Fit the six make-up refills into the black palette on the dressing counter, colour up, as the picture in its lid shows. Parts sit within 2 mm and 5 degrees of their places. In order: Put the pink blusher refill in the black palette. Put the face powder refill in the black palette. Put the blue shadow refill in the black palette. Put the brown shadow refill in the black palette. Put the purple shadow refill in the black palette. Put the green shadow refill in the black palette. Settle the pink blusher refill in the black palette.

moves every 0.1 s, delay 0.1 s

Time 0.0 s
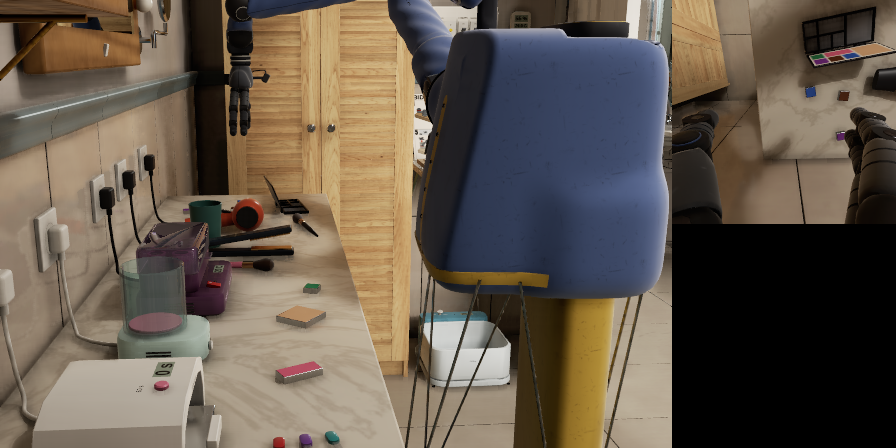C513 R426555792500600500497500400152t500408677i515590678m485590678e535449780

R501498499
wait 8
R502498497500501500500t500501500i500499500m500499500
R504499488500504500500t500509500i500491500m500491500e500496497
R506500476500508500500t500512500i500488500m500488500e502491494
R508501463501510500500t500511499i500489499m500489499e503485490
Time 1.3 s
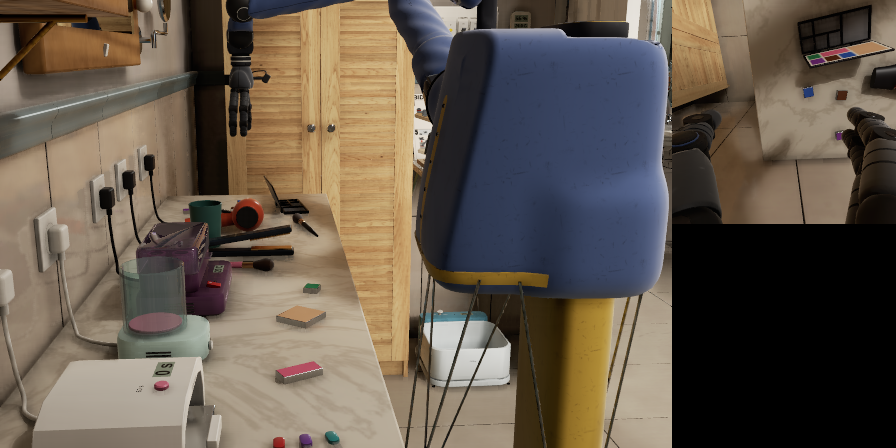C513 R427556788500600500491500400142t500417677i515581679m485581679e536446778

R510502454500511500500t500508499i500490499m500490499e504486491
R511503450500511500500t500506500i500489500m500489500e505493496
R512503450499511500500t500506500i500488500m500488500
R511503450499511500500t500507500i500488500m500488500
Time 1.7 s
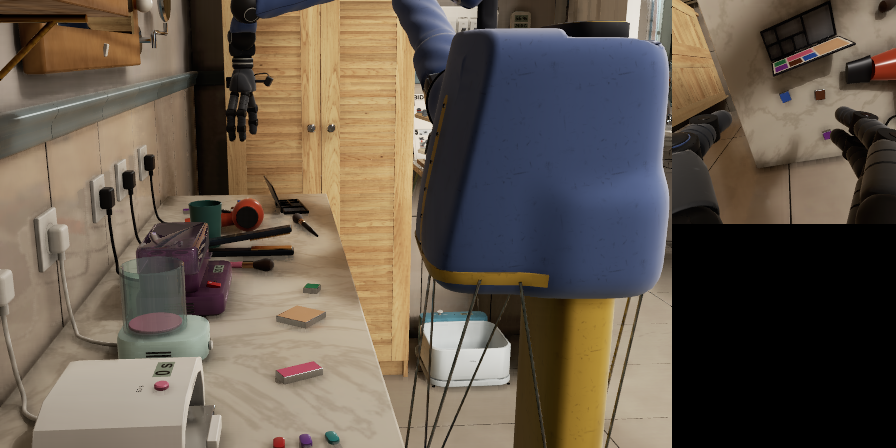C513 R431557768500600501476501403119t500426677i515567678m485567678e538442775

R511504449499510500500t500507500i500488500m500488500
R511503448499510500500t500508500i500488500m500488500
R511503449499511500500t500508500i500488500m500488500
R510502454499511500500t500509500i500488497m500488497
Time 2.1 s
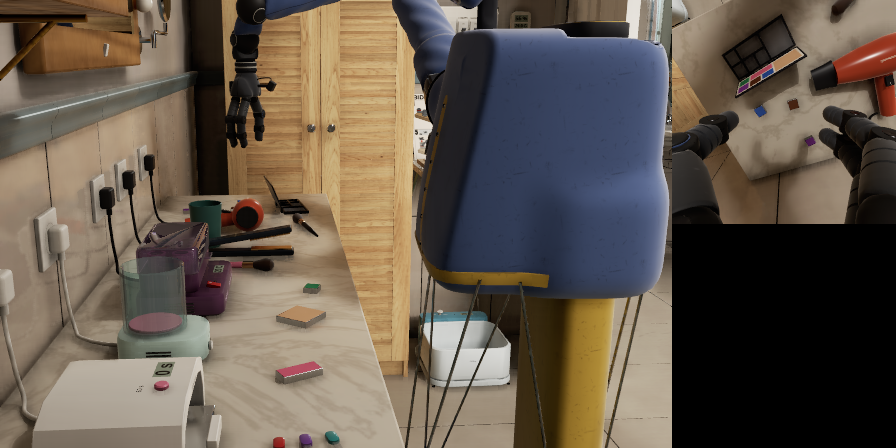C513 R435559747500600501461501408094t500436677i515553678m485553678e537442775

R509502460499510500500t500509500i500488491m500488491
R507501470499509500500t500510500i500487485m500487485
R506501479499507500500t500510500i500488486m500488486
R503500488t500511494i500489491m500489491
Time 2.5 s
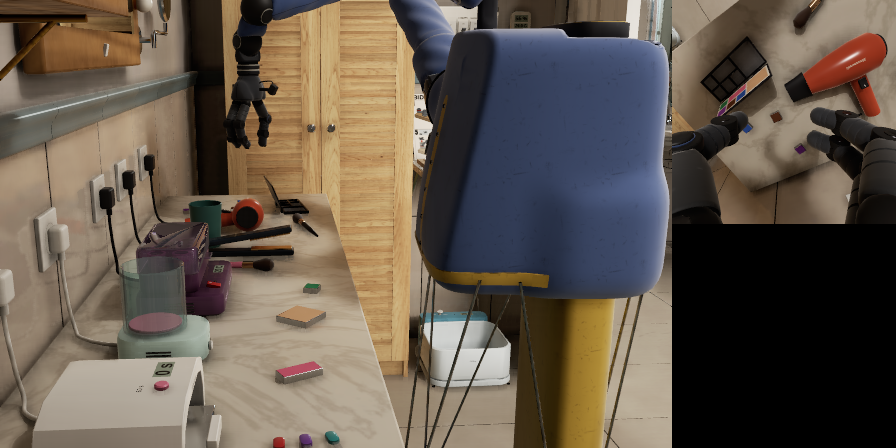C513 R438560734500600501449501414065t500448677i515535664m485535664e535441774

R502499495499501500500t500512489i500491497m500491497
Rt500512484i500496499m500496499
Rt500512488i500497500m500497500
Rt500509493
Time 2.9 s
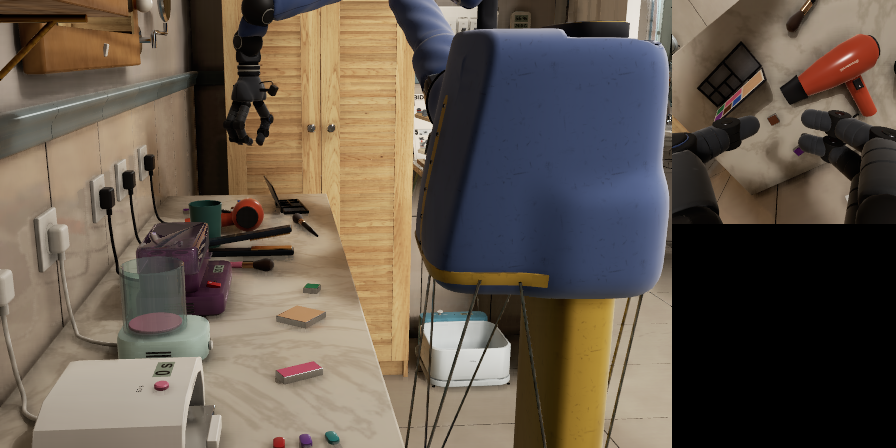C513 R438560733500600500448500414040t500464661i515527660m485527660e535442774

Rt500507498
R501498498t500502501
R502497498t500497502i500496498m500496498
R502497498t500502500i500500499m500500499
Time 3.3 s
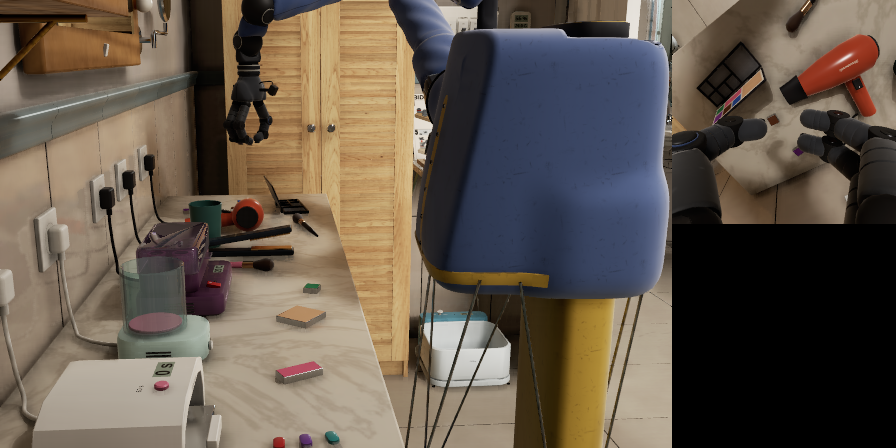C513 R438560733500600500448500414034t500469660i515525660m485525660e535442774

Ri500501500m500501500
hold
Rt500502499
B499500502
B496501507
